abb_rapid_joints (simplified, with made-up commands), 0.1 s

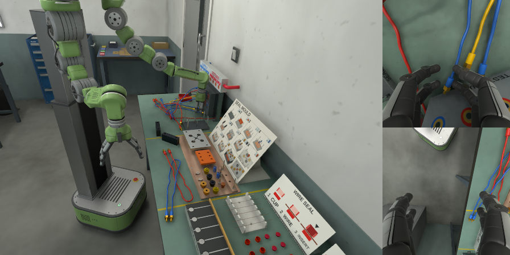R joints 34 -19 67 63 56 -143 -13, 406 -420 187, 0 0 -100, 82 57 0, 126, tips 18 -74 147, 18 74 147, -18 74 147, -18 -74 147. L joints 22 33 12 32 28 -95 -79, 561 391 23, -4 -1 -100, -8 100 0, 23, tips 18 19 146, 18 -19 146, -18 -19 147, -18 20 146. Torso joints 825. Base. Camera 801 -1021 756, -17 83 -52, 97 24 6
T_ROB_R: MoveAbsJ [34.5,-19.2,67.2,62.5,56.2,-142.9,-13.1], v10, fine, tool0;
T_ROB_R: g_MoveTo 126.1;
T_ROB_R: Set_thumb [18.4,-73.8,146.7];
T_ROB_R: Set_index [18.4,73.7,146.7];
T_ROB_R: Set_middle [-18.4,73.7,146.7];
T_ROB_R: Set_ring [-18.4,-73.6,146.7];
T_ROB_L: MoveAbsJ [21.8,32.9,12.5,32.0,28.2,-95.2,-78.6], v10, fine, tool0;
T_ROB_L: g_MoveTo 22.6;
T_ROB_L: Set_thumb [18.4,19.3,146.5];
T_ROB_L: Set_index [18.4,-19.3,146.4];
T_ROB_L: Set_middle [-18.4,-19.0,146.6];
T_ROB_L: Set_ring [-18.4,20.0,146.4];
Set_torso [824.6];
Set_base [0.0,0.0,0.0];

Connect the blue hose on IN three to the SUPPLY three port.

T_ROB_L: MoveAbsJ [22.1,31.5,12.7,33.6,28.2,-93.9,-82.0], v80, fine, tool0;
T_ROB_L: g_MoveTo 22.7;
T_ROB_L: Set_thumb [18.4,19.4,146.4];
T_ROB_L: Set_index [18.4,-19.5,146.3];
T_ROB_L: Set_middle [-18.4,-19.6,146.0];
T_ROB_L: Set_ring [-18.4,19.6,146.1];
Set_base [0.1,0.1,0.0];
